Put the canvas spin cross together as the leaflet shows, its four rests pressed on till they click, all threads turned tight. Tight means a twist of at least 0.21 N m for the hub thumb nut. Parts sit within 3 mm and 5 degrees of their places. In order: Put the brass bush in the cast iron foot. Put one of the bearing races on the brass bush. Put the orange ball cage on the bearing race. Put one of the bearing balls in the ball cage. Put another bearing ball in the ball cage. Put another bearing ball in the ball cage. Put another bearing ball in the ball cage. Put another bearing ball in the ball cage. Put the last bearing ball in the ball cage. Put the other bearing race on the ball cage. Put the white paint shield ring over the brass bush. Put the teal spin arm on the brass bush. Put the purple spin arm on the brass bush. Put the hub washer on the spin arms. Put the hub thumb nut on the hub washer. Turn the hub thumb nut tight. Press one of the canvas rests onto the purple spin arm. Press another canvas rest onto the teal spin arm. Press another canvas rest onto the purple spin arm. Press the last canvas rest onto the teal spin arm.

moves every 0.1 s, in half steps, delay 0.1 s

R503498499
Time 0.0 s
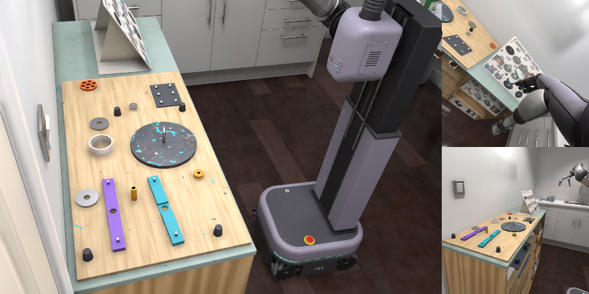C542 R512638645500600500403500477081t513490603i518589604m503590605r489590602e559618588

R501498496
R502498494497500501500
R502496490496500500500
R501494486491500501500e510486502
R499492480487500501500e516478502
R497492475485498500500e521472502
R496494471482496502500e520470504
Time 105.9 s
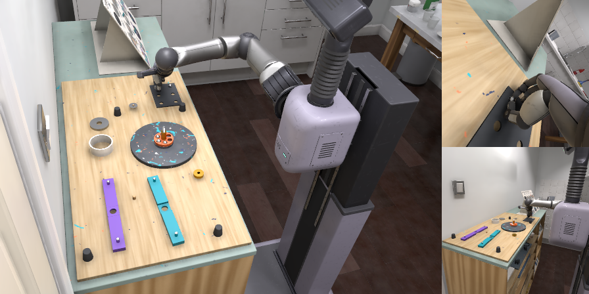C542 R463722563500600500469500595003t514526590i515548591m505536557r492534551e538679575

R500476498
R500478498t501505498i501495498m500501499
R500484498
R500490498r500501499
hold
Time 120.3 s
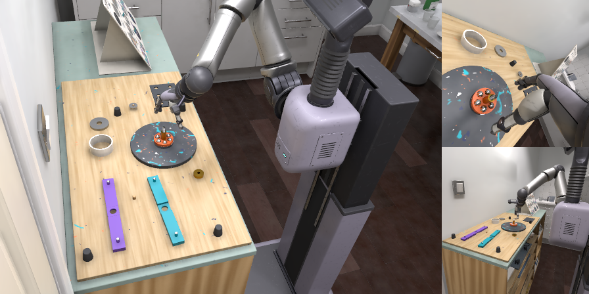C542 R480699495500600500426500567081t513491603i520589604m505588605r492534555e532616535

R481486503t500508501i500493501m500495500e492512515
R452490509500496500500t500510501i500491501e482518516
R424500516500490500500i500492501m500495500e470524513
R395514524500484500500t500504500i500496500m500495500e457530508
R378526527500482500500m500495500e448538504
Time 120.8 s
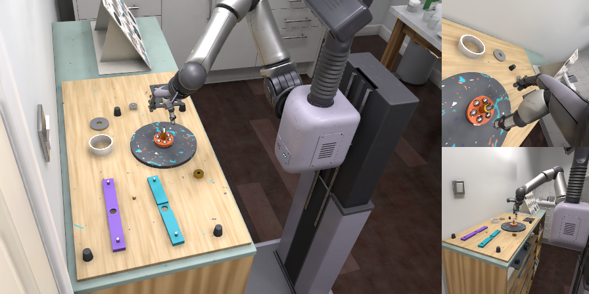C542 R473697496500600500424500565071t513499604i520581605m505584605r492534555e529619537

R369534531502482500500m500496500e441544498
R364536532501482502500
R364536532501480502500
R364536532500480502500
R377540529500482502500
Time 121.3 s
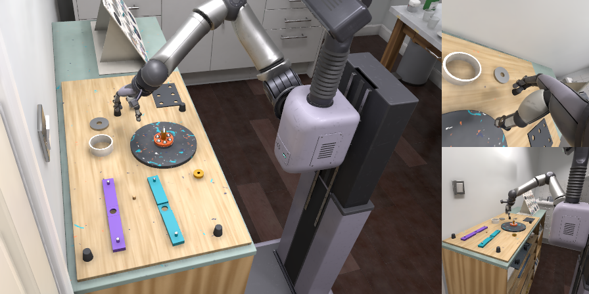C542 R446704503501600501416500555066t512500604i520579605m505579605r492534555e517628536

R395540525500484502500
R426536517e460546488
R454528509
R479518503
R492512500
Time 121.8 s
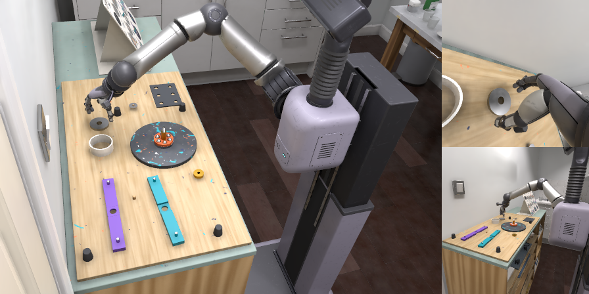C542 R425712508501600500411501546066t512500604i520579605m505579605r492534555e507638533

hold
hold
hold
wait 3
R504496499
hold
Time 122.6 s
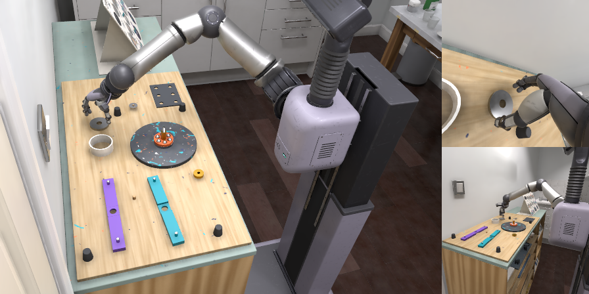C542 R424714508500600500411500546066t512500604i520579605m505579605r492534555e506639532

hold
R502498499
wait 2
R502504499
R502510499
R503520497
R501526496t500505500i500495500m500496500
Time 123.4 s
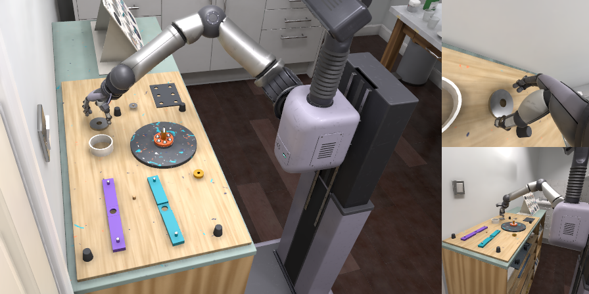C542 R425714508500600500411500546066t512500604i520579605m505579605r492534555e506639532

R501526496t500506500i500494500m500495500
R500520498t500506500i500494500m500495500
Rt500506500i500494500m500495500
R502504499t500501500i500494500m500495500
Ri500495500m500495500
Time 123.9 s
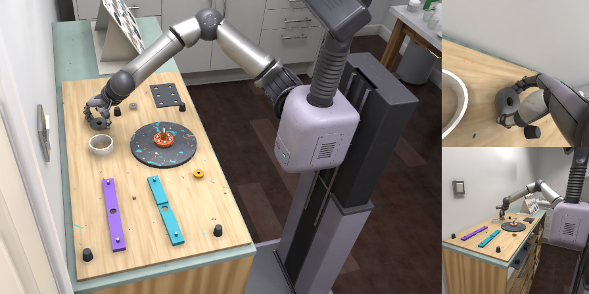C542 R424719507500600500411500546055t513505604i520572605m505573605r492534555e504641531

Ri500500501m500495500
Ri500501500m500495500
hold
Rt500505501i500498500m500499500
Rt500512500i500495500m500496500r500500499
Rt501518499i499492500m500493499r500500497
Ri499492499
Rt500517498i499492499m500491498
Ri499491499r500500498
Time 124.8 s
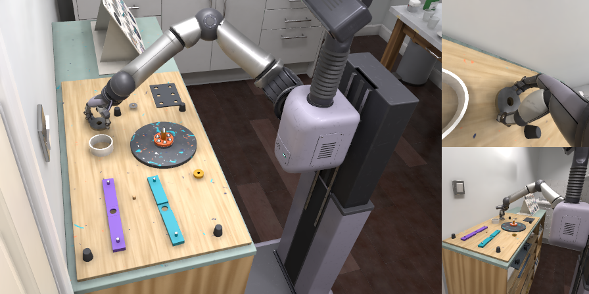C542 R424719507500600500411500546050t513507605i520570605m505570605r492534552e504641531

Rr500500498
Rr500500498
R504494499
R507484498r500500498
R514474495
R521466491
R528468488500490500500r500501499
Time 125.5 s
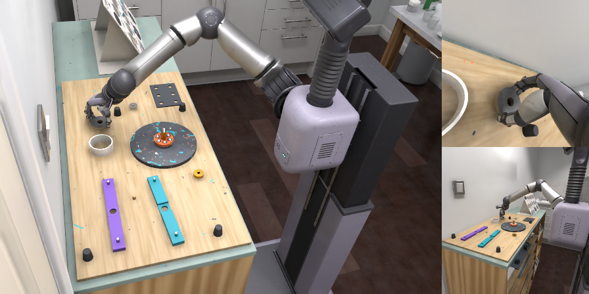C542 R425717507500600500411500546049t512507605i520569605m505570605r492534549e505640531

R530472489498476500500e525488539
R538474489496454499500
R551472484493434496500r499501499
R567468478493418496500
R581464471493410496500e559528601
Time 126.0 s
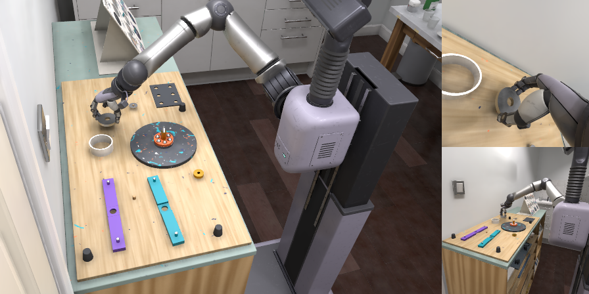C542 R433712505502600498402502520049t512507604i520569605m505570605r492535548e511637540

R588462468491406496500
R593462467491406496500
R593462467491406496500
R593462465491406496500
R593464465491406496500
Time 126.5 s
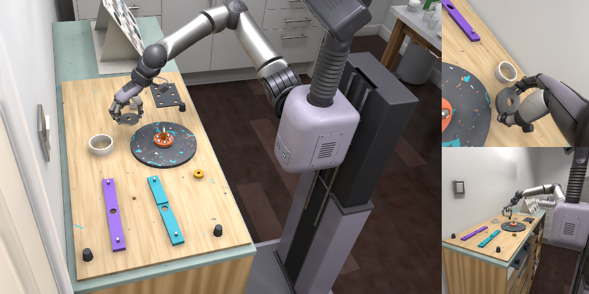C542 R452704498507600495411504454049t512508604i520569605m505570605r491535547e523645560

R591464467491406496500
R584468469491408496500
R575474473491410494500
R559482478493424494500
R546488482495444495500
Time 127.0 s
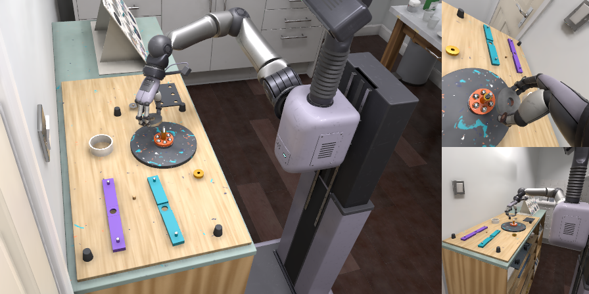C542 R469698492513599496459502409049t512508604i520569605m505570605r491535547e526654566

R534500486497466497500
R530514489t502516499r500501499
R525526492
R516532496
R507528498
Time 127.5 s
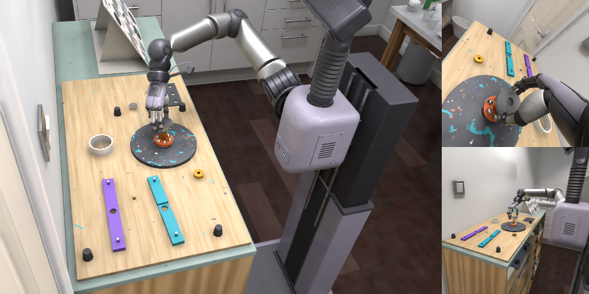C542 R476700490515599497479500402049t513507605i520569605m505569605r491536546e525655566

R502520499
hold
hold
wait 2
R499504498
R497508497502498500500
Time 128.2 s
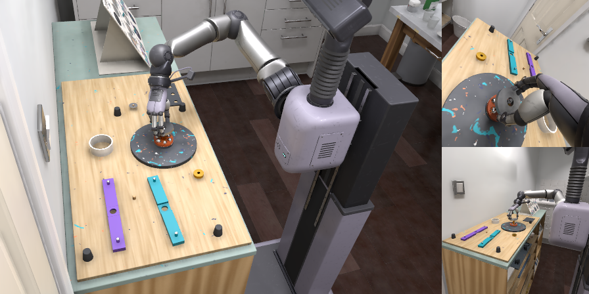C542 R477704490515599497479500402049t513507605i520569605m505569605r491536546e525657566

R497508497
R499506496
R503502497
R507502498
R509500498501500502500
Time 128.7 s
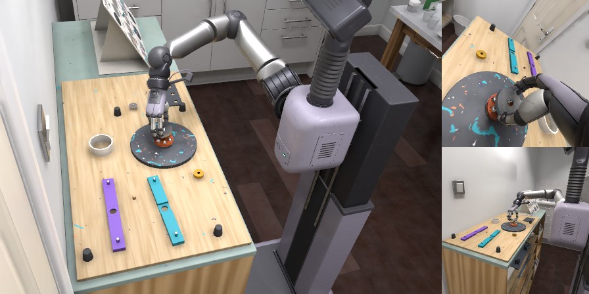C542 R476705490515599498479501402049t513507605i520569605m505569605r491536546e524656566

R509502496501500504500
R507500496501500511500e510514511
R505502497504500517500
R505502497505500522500
R505506497505500522500
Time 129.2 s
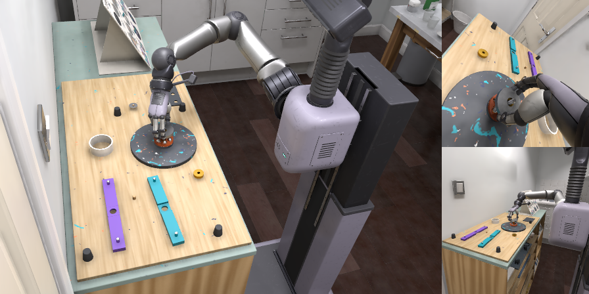C542 R477706489510599499479501402049t513507605i520569605m505569605r491536546e525658567

R502514499502500515500t500516498
R500522498502500509500
R500522500
R500516498t500512499i499494500m500494499
Rt500504500i500498500m500498500
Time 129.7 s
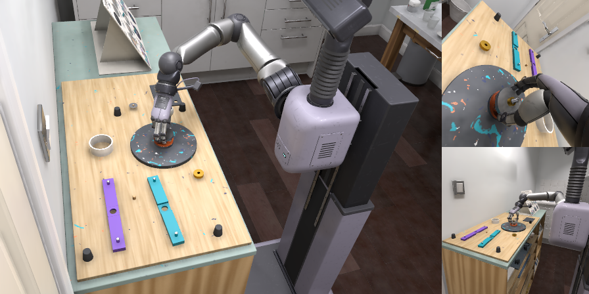C542 R477710489500600501479501402049t513507605i520569605m505569605r491536546e527660568

R502502499500502500500t500499500i500501500m500501500
Rt500498500i500502500m500502500
Rt500497500i500503500m500503500
Rt500496500i500504500m500504500
Rt500494500i500508500m500507500r500499504
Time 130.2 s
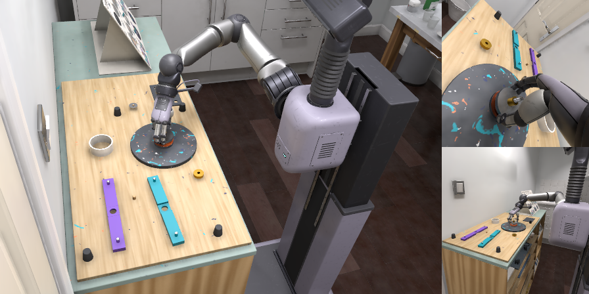C542 R477711489500600501478501402054t513505605i520571605m505572605r491536546e527661569

Rt500496500i500506500r501497505
Rt500498500r501498506
Rr500499505
Rr500500504
R499500498m501500500
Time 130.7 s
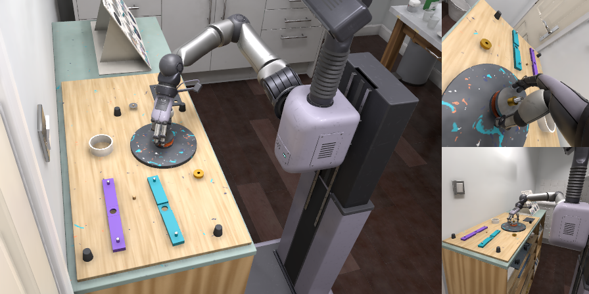C542 R477711490500600501478501402066t513500605i520578605m505578605r492534553e527661569

hold
hold
hold
hold
R500486498t500495500i500505500m500505500
R495476497
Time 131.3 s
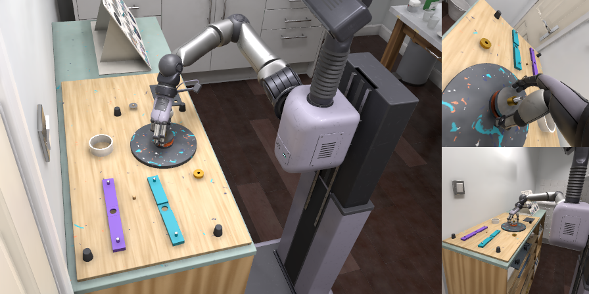C542 R477711489500600501478501402066t513500605i520578605m506578605r492534555e527661568

R471470493500496500500
R443476488500490500500t500499500
R406488481500484500500
R376500476500478500500
R359510471500476500500
